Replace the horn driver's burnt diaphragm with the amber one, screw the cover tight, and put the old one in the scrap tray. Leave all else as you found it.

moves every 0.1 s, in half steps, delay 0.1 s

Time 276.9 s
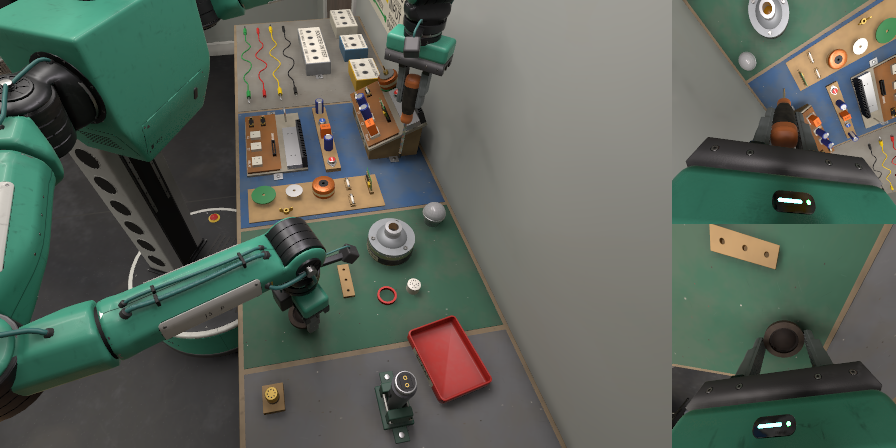C552 R489661327500600500556500417057e407600282 L539606411500600500414500551029e514569499

R561430486500518500500e549472515
R589452478498526500500 L500498502
R606476471498532500500
R612490470500532500500
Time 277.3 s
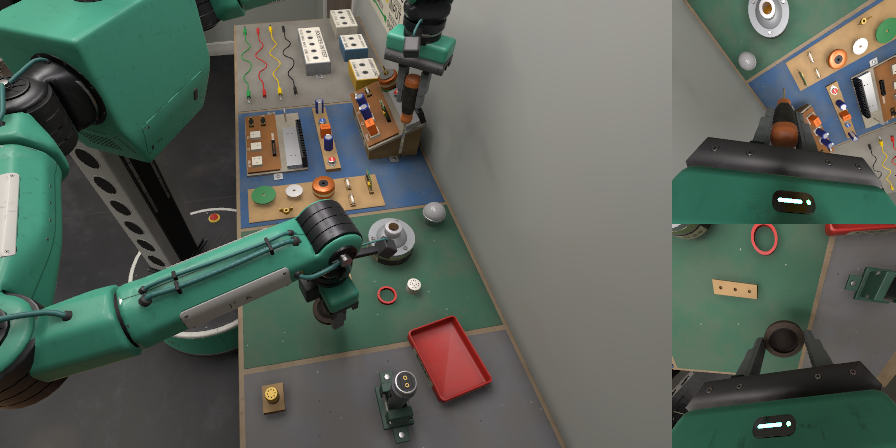C552 R503651323500600500544500410057e415597285 L539606411500600500414500551029e514570499

R612498468500534498500
R612498468498534498500e590498558
R612498468498534498500e593496568
R612500470498532498500e600492581
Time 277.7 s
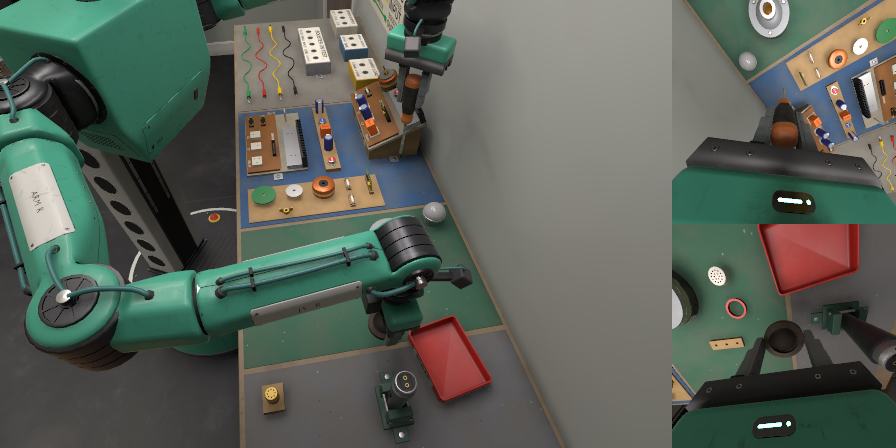C552 R530650315499600501517501402057e438596298 L539606411500600500414500551029e514569499

R604516473498530498500
R591530476498528498500
R559538482498520498500
R531536490498510498500
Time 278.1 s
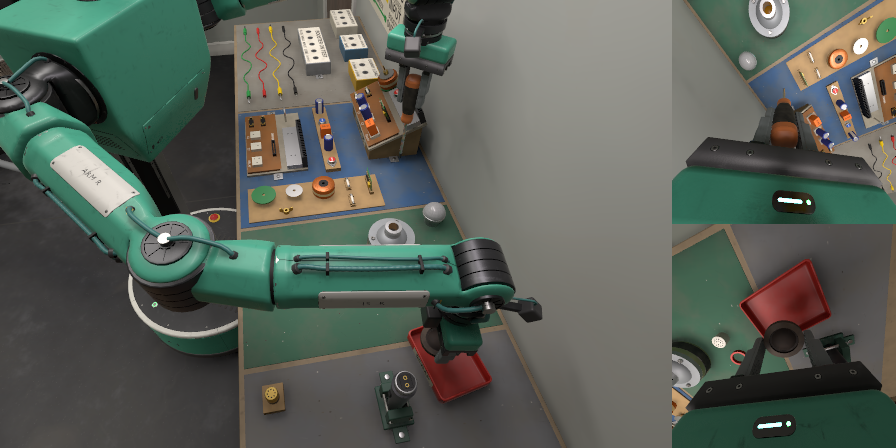C552 R549656310499600501498501400057e456597316 L539606411499600500414500551029e514569499

R510522495
hold
R496500500498500498500
hold
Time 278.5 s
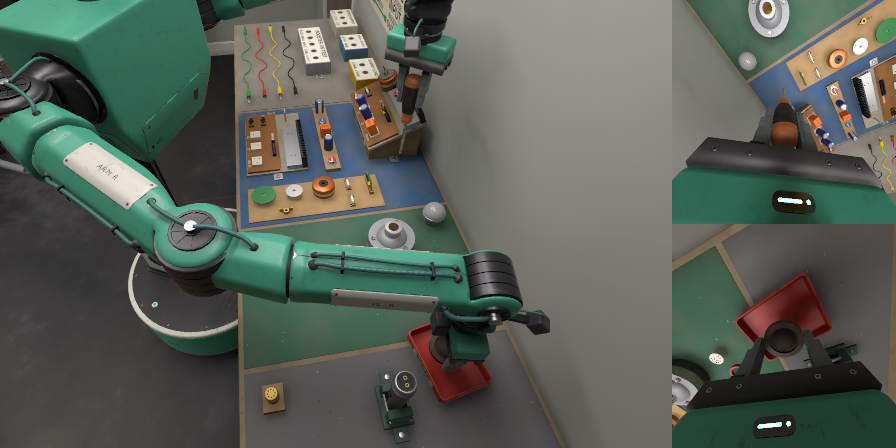C552 R551659309500600500497500400057e458599319 L539606411500600500414500551029e514569499

hold
R498498502
hold
R496504502
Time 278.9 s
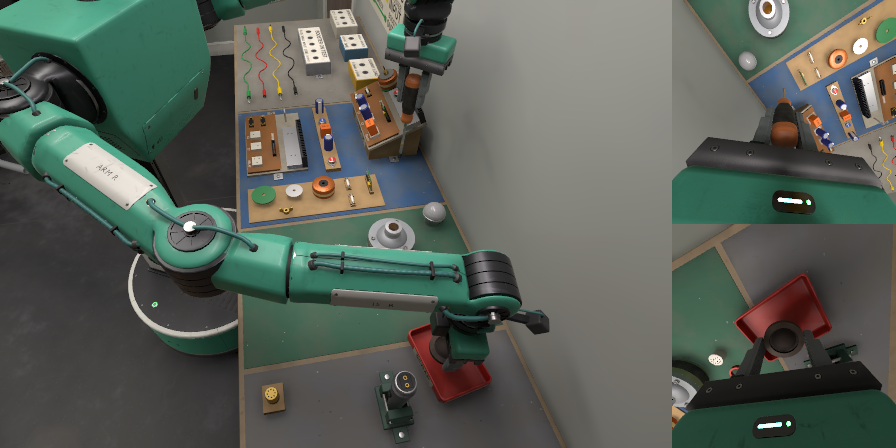C552 R551659309500600500497500400057e458599319 L539606411500600500414500551029e514569499

R496514502
R498526502
R498532502
R498530502
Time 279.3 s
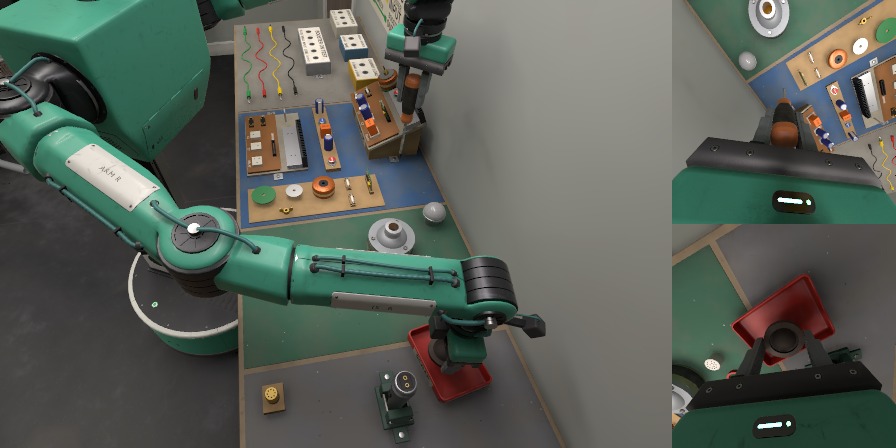C552 R551663309500600500496500400057e458600319 L539606411500600500414500551029e514569499

R498522500
R496512500
hold
R496498502500500500511
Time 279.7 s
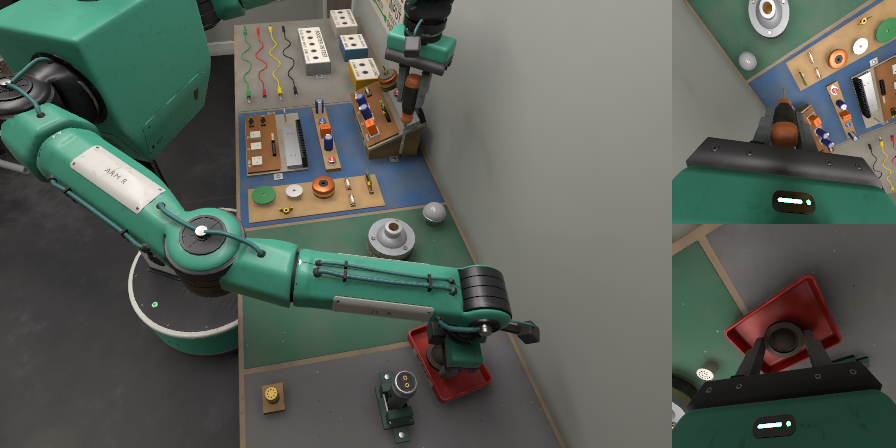C552 R552668309500600500497500400057e459603321 L539606411500600500414500551029e514569499

hold
hold
hold
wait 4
R494496500
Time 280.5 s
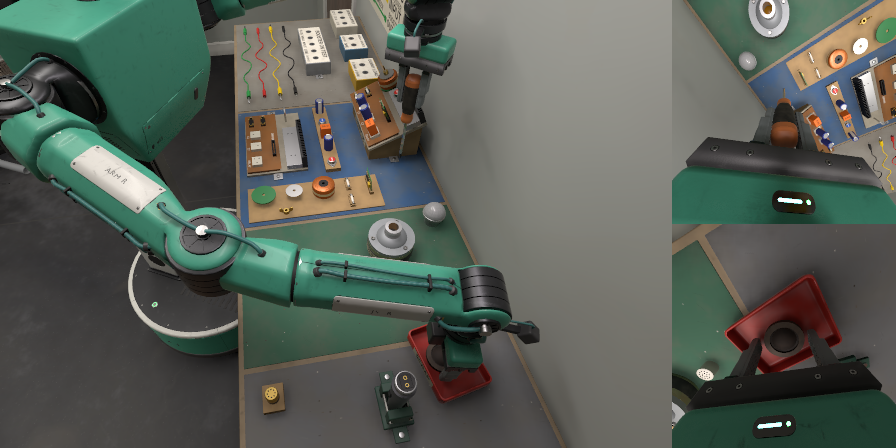C552 R552668309500600500497500400068e459603321 L539606411500600500414500551029e514569499

R492496501
hold
R496498502
hold
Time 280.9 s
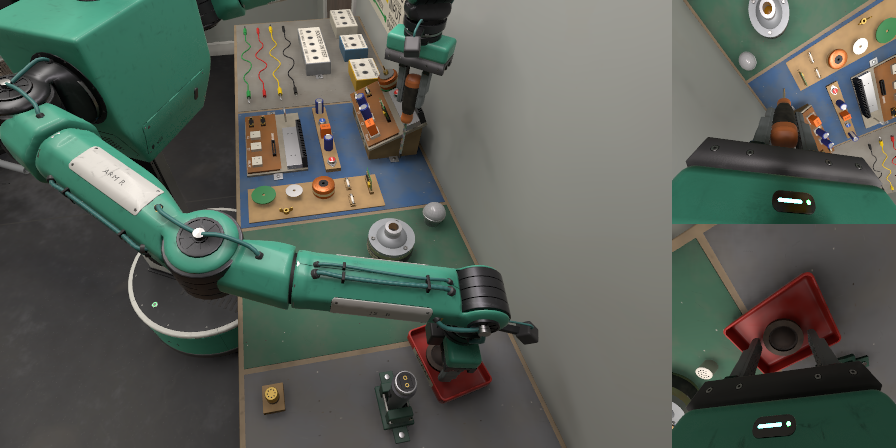C552 R551668309500600500497500400068e458603320 L539606411500600500414500551029e514569499

R496496502 L496498500498498500500
R496480502 L490498495494486500500
R496458502 L481498489490472503500
R496428502 L469498480483452509500
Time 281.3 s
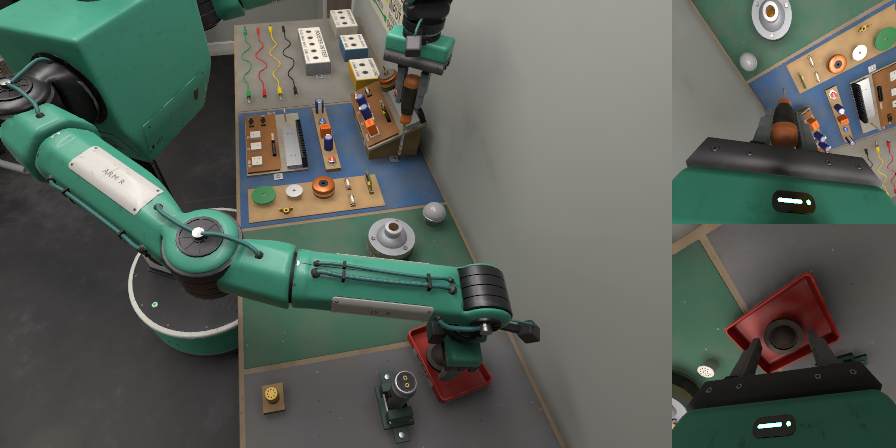C552 R551666309500600500497500400068e458603320 L538606410499600497411500545029e514570499

R496406502500500498492e504452498 L458496471477434516500e501514518
R496388502 L451496465473420522500
R494384502 L447496464472414528500
R493384509502498500500 L445496464472414534500
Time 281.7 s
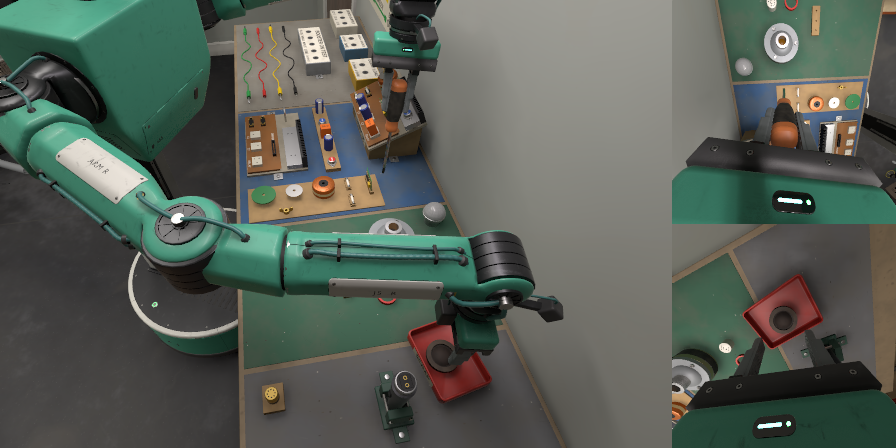C552 R551645309501600500497500400060e457593317 L529606403493597479400492497029e514572503

R491384515504494500500 L447494464475416540500e500522528
R482386525508488497500 L447494462477418546500e500520524
R470392536512480495500 L447496462479420550500e500524524
R460404553516472493500 L447508464481426551500e501536520
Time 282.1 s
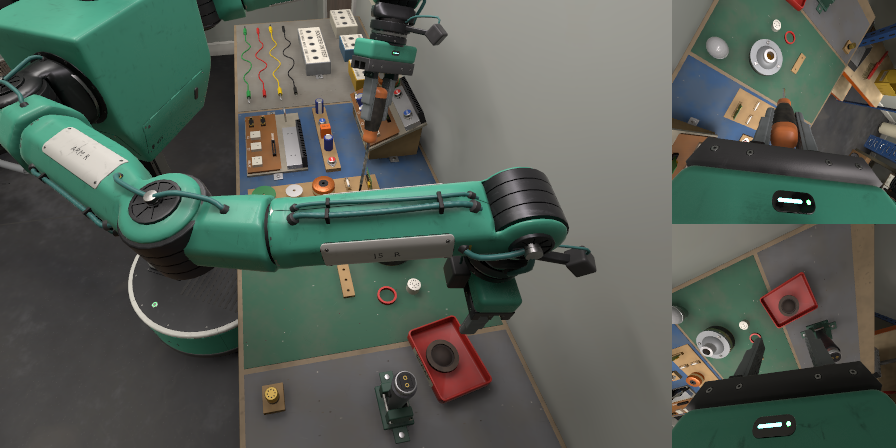C552 R549622312502600504503504400060e456583316 L518605395485588455427459445029e514577509

R451418568519464491500 L454522469483436551500e501542518
R444436582525456486500e455500453 L466530478487454541500e501538514
R436454591527450482500e450516449 L479528485492470527500e501530508
R431472597529448478500e450532449 L487516493495486512500e498516504
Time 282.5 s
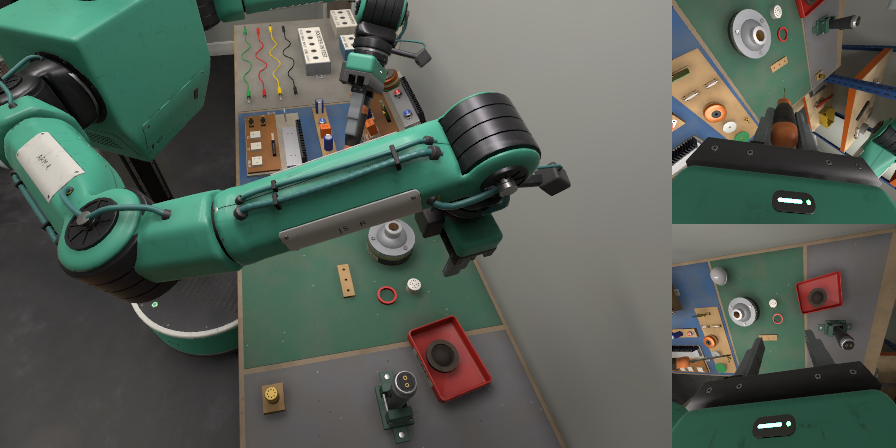C552 R538605327507598520532517407060e446579306 L510610389479576439471436429029e514584514

R429484599528446474500 L494506498498496504500
R429492601526448470500
R429496603526448468500
R429498603526450464500
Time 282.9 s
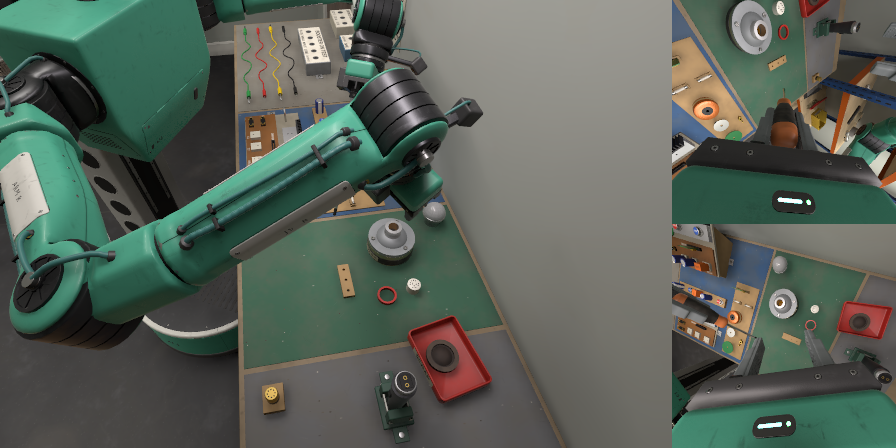C552 R523602348515590541568521429060e435586296 L509612388479575437476434429029e514585515

R431496601525452462500e458554475
R434496595521456462500e467546482
R442500584520464465500e473544488
R463516569514476475500e488540497
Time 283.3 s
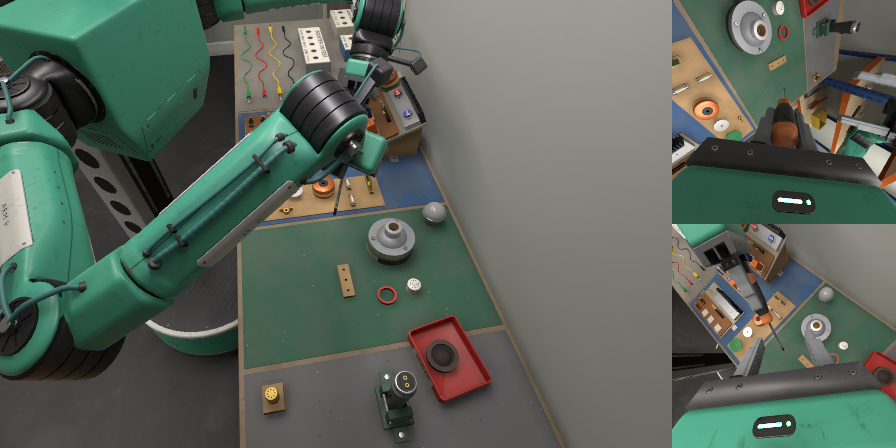C552 R508601369522575562592506461060e425599289 L509612388479575437476434429029e514585515

R483528551509486487500
R497532538504492494500
R498526530502496496500
R497512518502498496500
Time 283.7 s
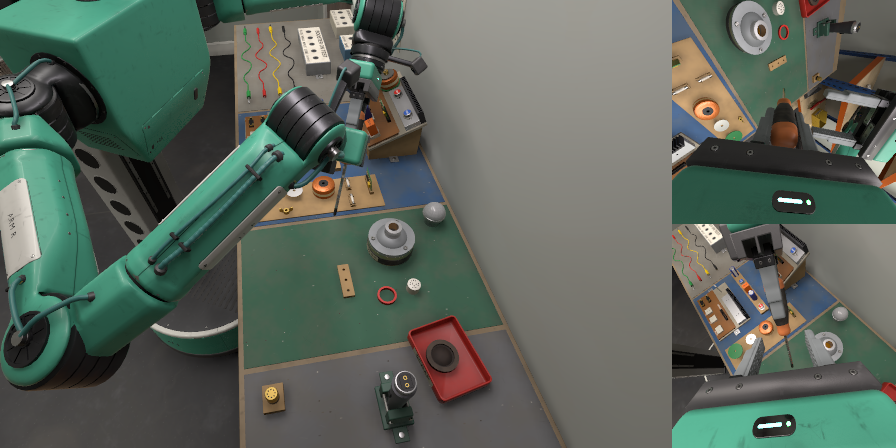C552 R506607378522571567595501468060e425604290 L509612388479575437476434429029e514585515

hold
hold
hold
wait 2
R500500502
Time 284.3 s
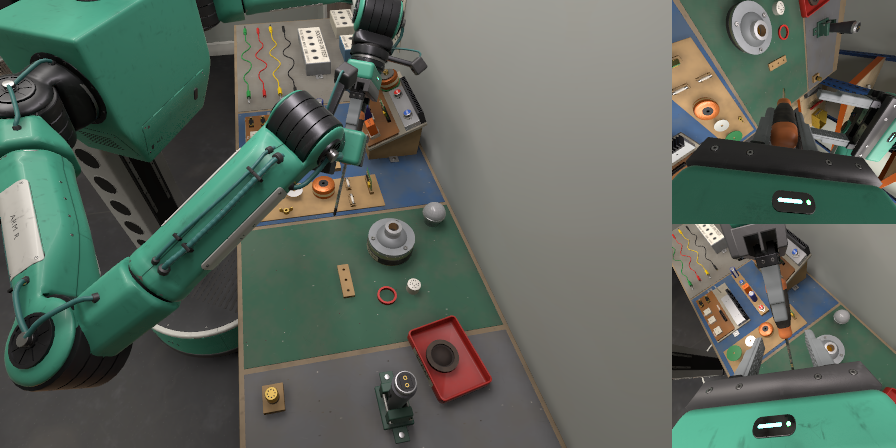C552 R506608379523571567595500468060e425605290 L509612388479575437476434429029e514585515

hold
hold
hold
R503506514
R506518530498500500500
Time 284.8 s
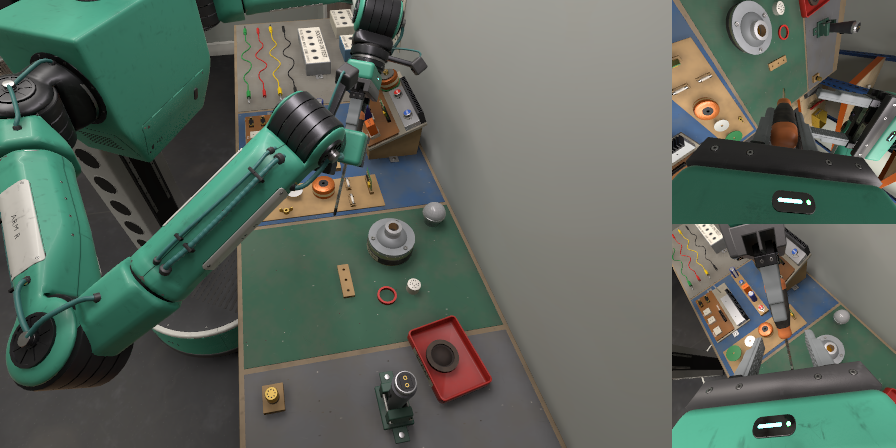C552 R506608379523571567595500468060e425605290 L509612388479575437476434429029e514585515

R511530541
R513538545
R509534537
R506522526
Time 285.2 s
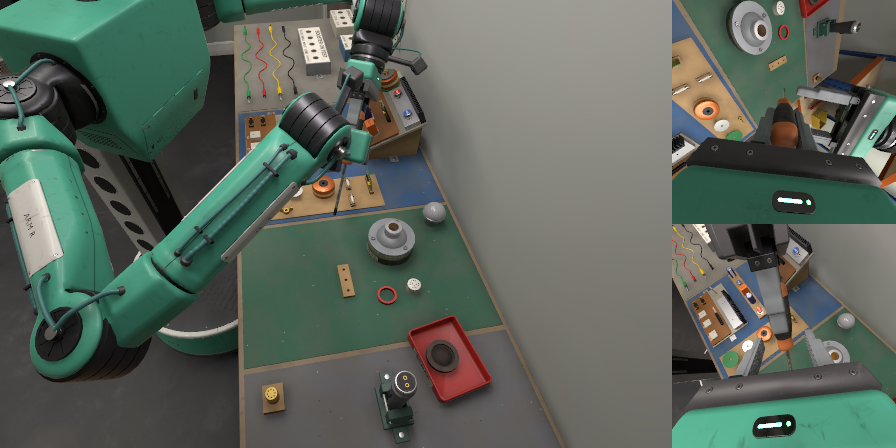C552 R509614386522571567595500468060e429608293 L509612389479575437476434429029e514585515

R501510512
hold
hold
R498498500500500500460
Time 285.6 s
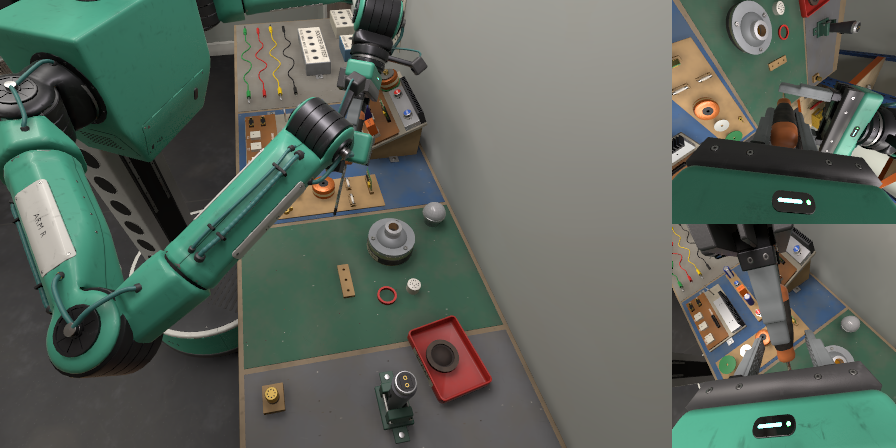C552 R509617389522571567595500468060e431609295 L509612388479575437476434429029e514585515

R498498502500500500460
R498498502500500500460
R498498502500500500470
hold
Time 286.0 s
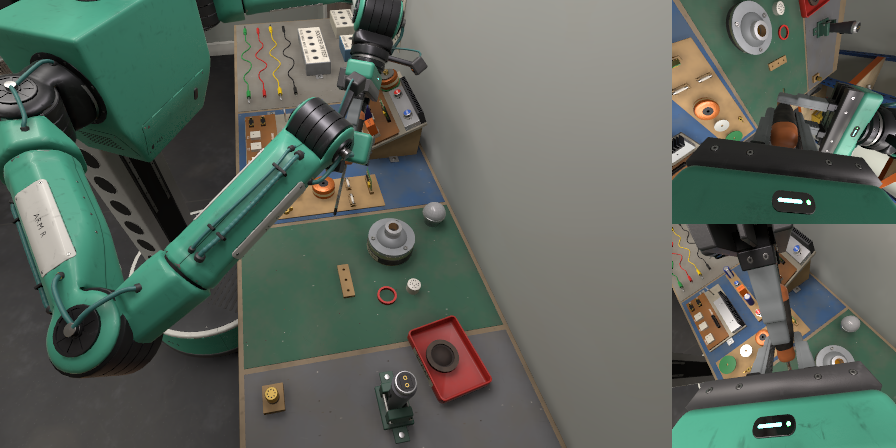C552 R510617389522571567595500468029e431609295 L509612388479575437476434429029e514585515

hold
L498498502500500500527
hold
hold
L498498500
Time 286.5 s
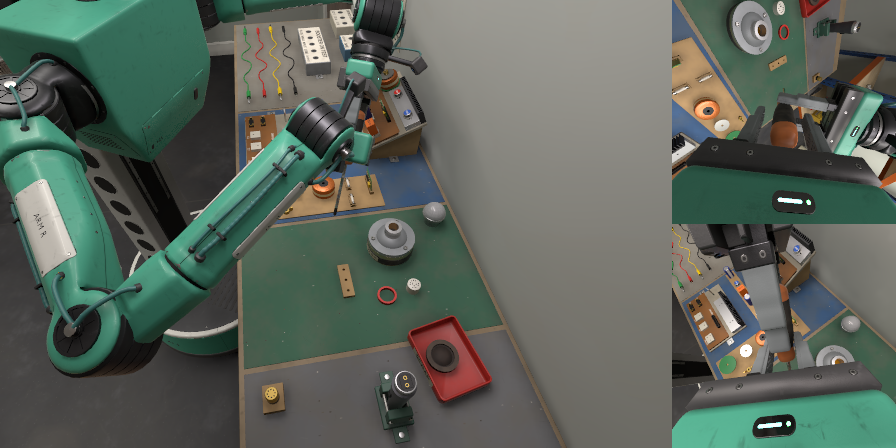C552 R510617389522571567595500468028e431609295 L509612389479575437476434429056e514585515

L500490506
L503476518
L511456537
L516438559502500500500
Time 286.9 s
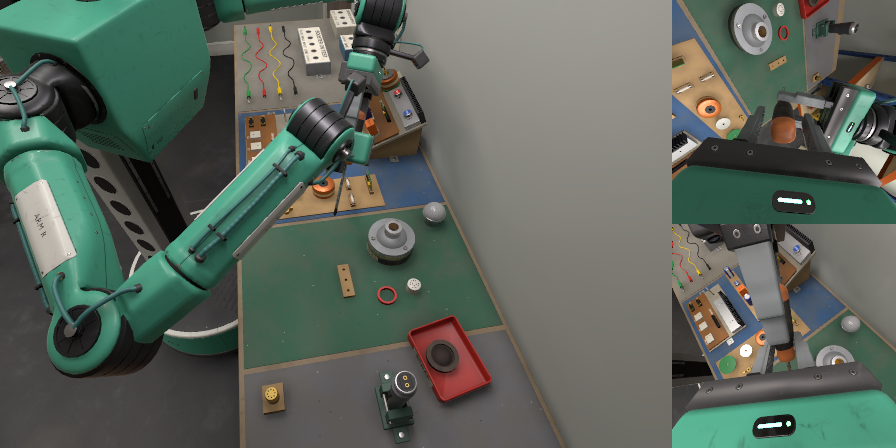C552 R510617389522571567595500468028e431609295 L511607392479575437476434429056e513584518

R494492498496498500500 L524438583520500495500
R485484493492496499500 L531456606545500485500e484424523
R466484478484494499500 L536476620567500477500
R439492460474488498500 L539488624576500475500
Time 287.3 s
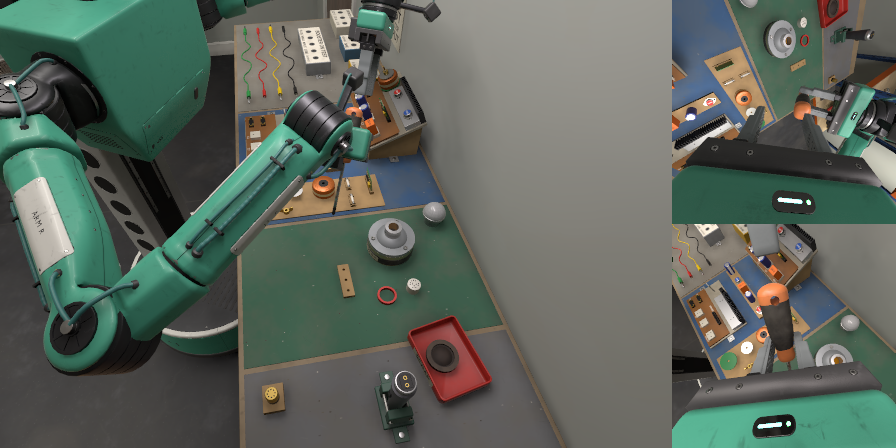C552 R508615388521574564595498470028e431608295 L516598410485588455472452417056e511575523

R416500446462480499500e464458470 L534492608569500477500
R403504437454476501500 L526492580553498482500
R395504431450474503500 L514494551533498490500e495468486
R393504429450472505500 L506498524516500495500
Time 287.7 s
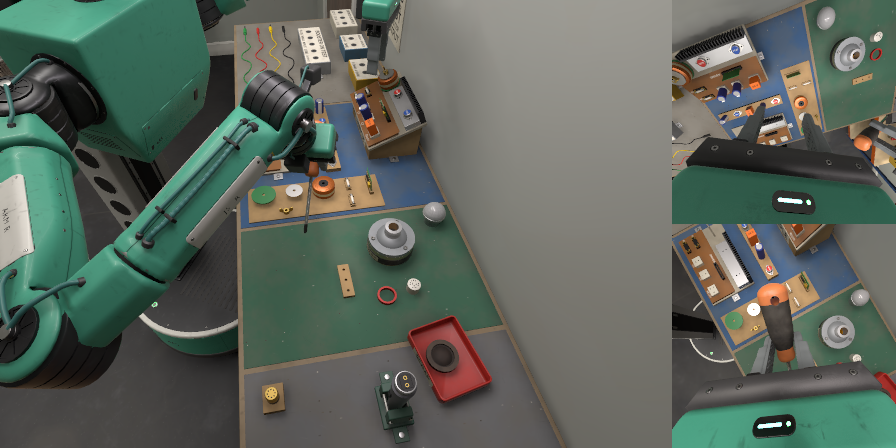C552 R487616375513591539599491488029e421597287 L523597430499600498469497405056e508560522

R395516431452470507500
R401534435457472509500
R414550444463476509500
R433564457470480508500
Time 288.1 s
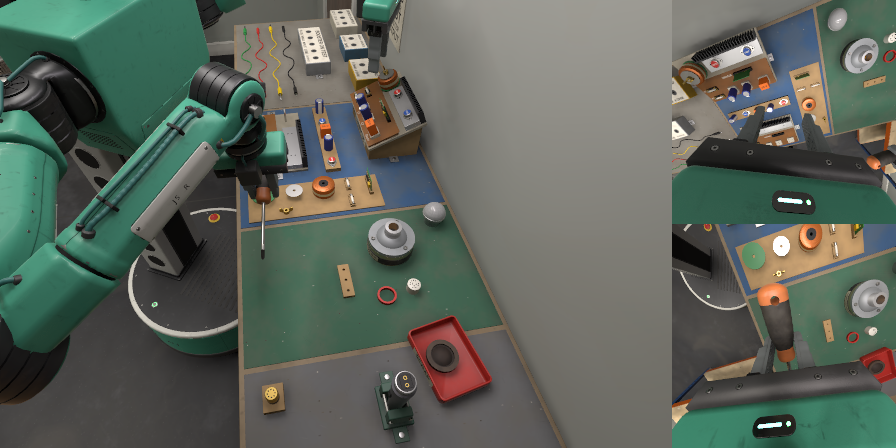C552 R467623361504599511599495510029e411594283 L523597431500600500468500405056e507560522

R454576471478486508500
R471586482486492505500
R483590491494496502500
R492590499e484534499
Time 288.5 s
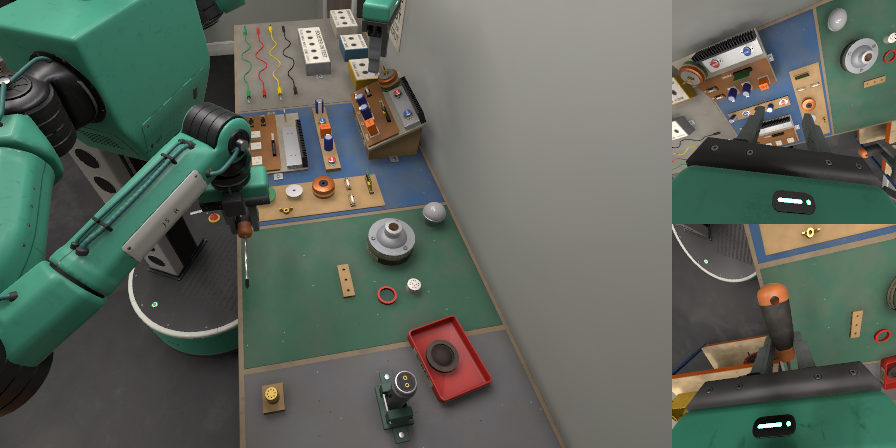C552 R460641356500600500598500518028e406601282 L524597431500600500468500405056e508560522

R496590500
R498592502
R498586502
R498576500498500500500
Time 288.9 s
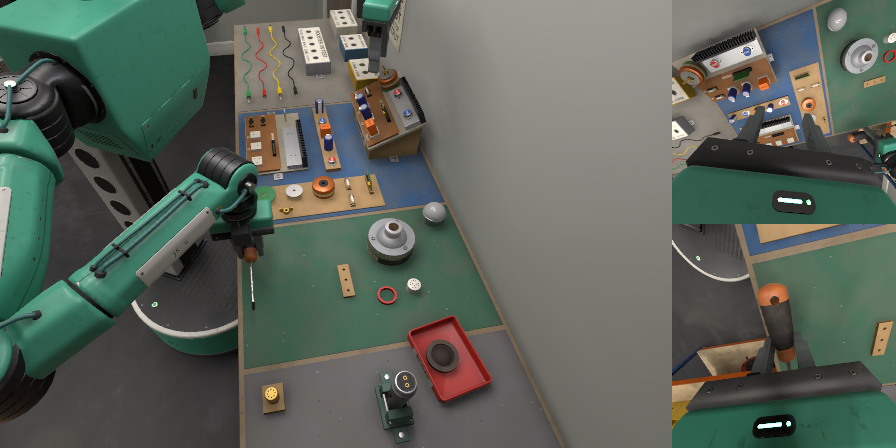C552 R460659356500600501598500518028e404606282 L523597431500600500468500405056e508560522

R498558500
R500540502
R498520502
hold
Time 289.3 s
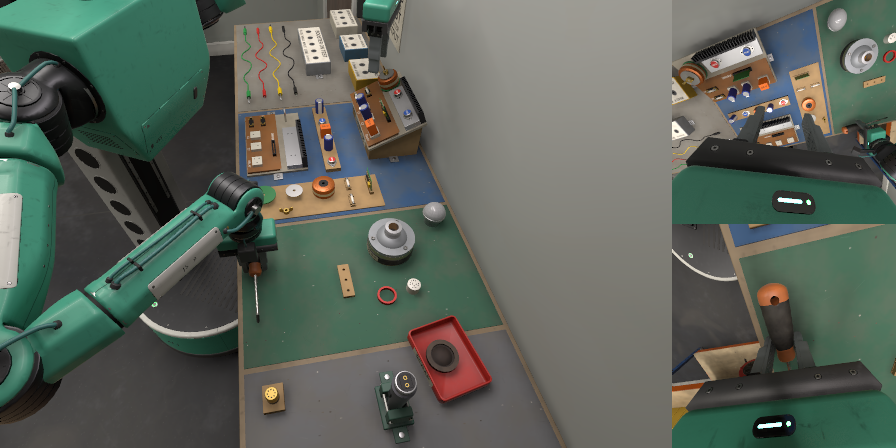C552 R460671356499600500598501518028e403613283 L523597431500600500468500405056e508560522

R498500500500500500516
hold
hold
hold
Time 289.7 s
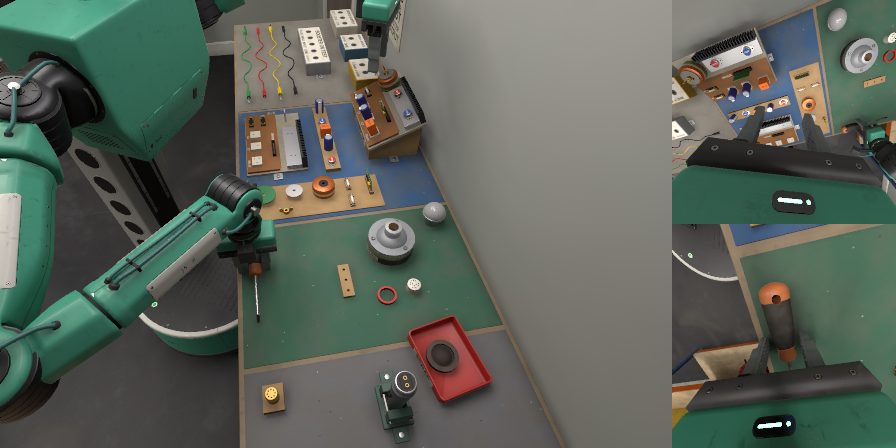C552 R460671356500600500598500518044e402613283 L523597431500600500468500405056e508560521

hold
hold
R502484502
R502464502500500500526
R500440502
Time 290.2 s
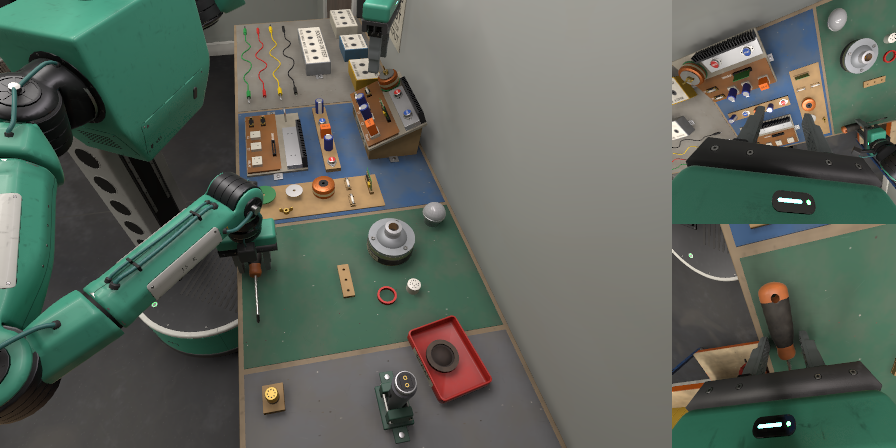C552 R460669356499600500598500518044e403612283 L524597431500600500468500405056e508560521

R496420500
R498408502e512460495
R498410502e514458497
R500428502
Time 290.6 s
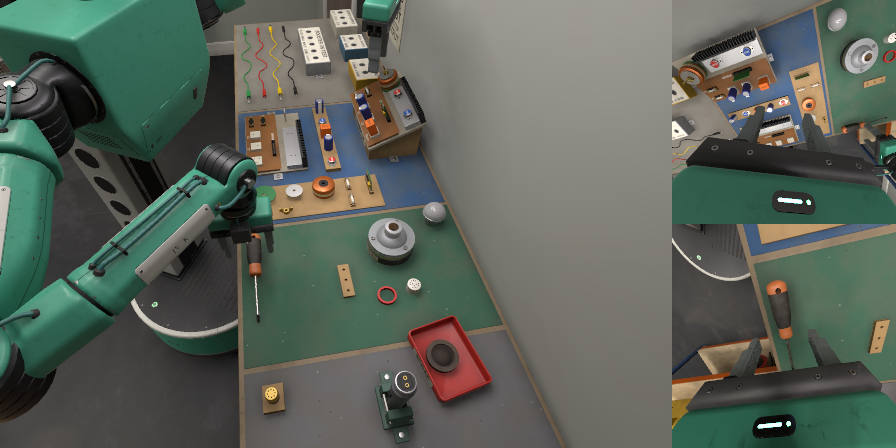C552 R460652356500600500598500518070e404606282 L523597431500600500468500405056e508560522

R498450502500500500500
R498476502
R498492500
hold
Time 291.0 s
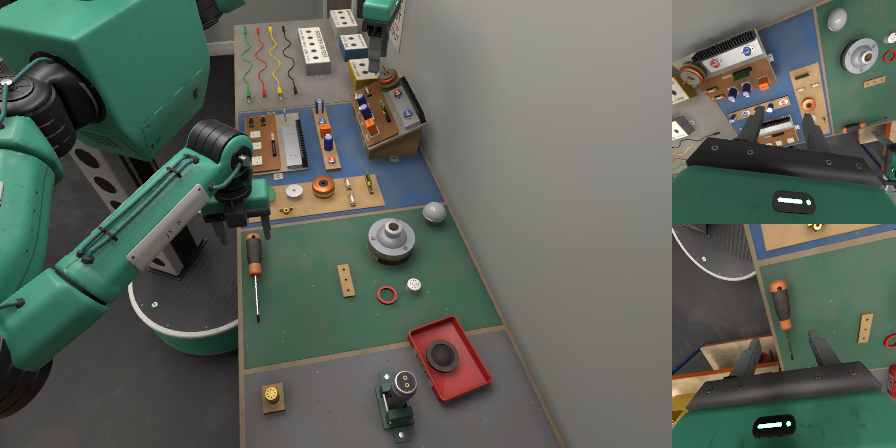C552 R460643356500600500598500518070e406601282 L523597431500600500468500405056e507560521

hold
R498498502
hold
hold
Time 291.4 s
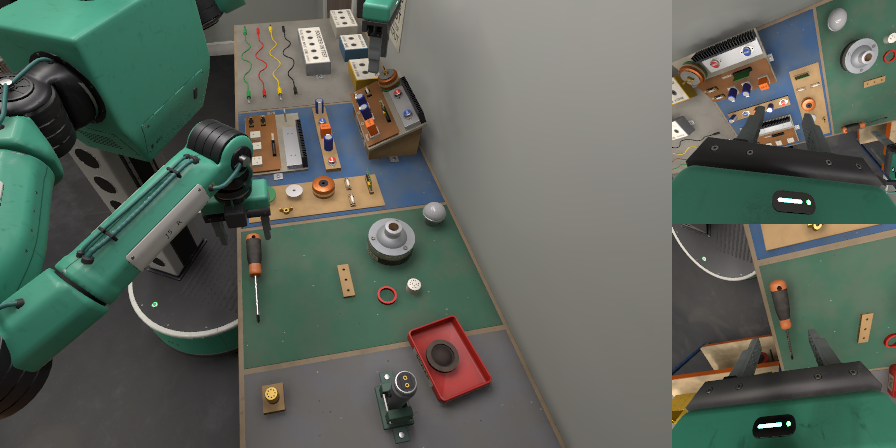C552 R460643356500600500598500518070e406601282 L523597431500600500468500405056e507560521

hold
hold
hold
hold
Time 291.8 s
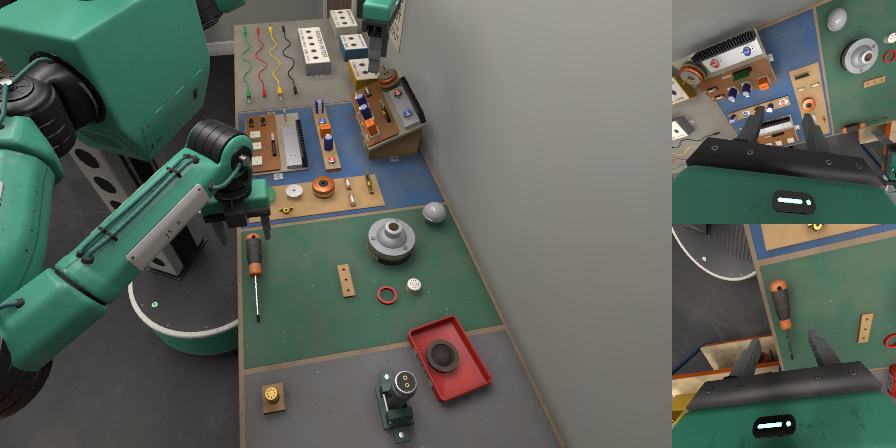C552 R460643356500600500598500518070e406601282 L523597431500600500468500405056e507560521

done
